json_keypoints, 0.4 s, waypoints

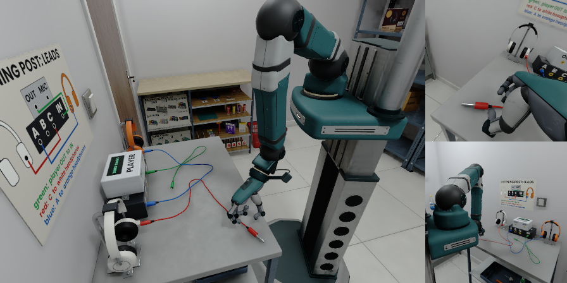R 318 330 27, -14 35 -93, 93 36 0, 25, tips 16 19 106, 16 75 108, 7 44 74. Base. Camera 362 788 594, 10 -85 -51, -99 -9 -4
{"arm": {"points": [335.1, 288.2, 138.5, 297.1, 322.3, 27.6, 339.7, 338.5, 27.3], "thumb": [16.2, 18.9, 106.4], "index": [16.2, 75.2, 107.5], "middle": [6.5, 43.6, 74.2]}, "base": [0.0, 0.0, 0.000]}

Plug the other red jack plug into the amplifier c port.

{"arm": {"points": [328.6, 300.3, 123.4, 292.6, 334.8, 12.5, 328.5, 349.6, 12.3], "thumb": [17.2, 23.9, 106.4], "index": [17.2, 70.2, 107.5], "middle": [6.1, 44.0, 73.6]}}
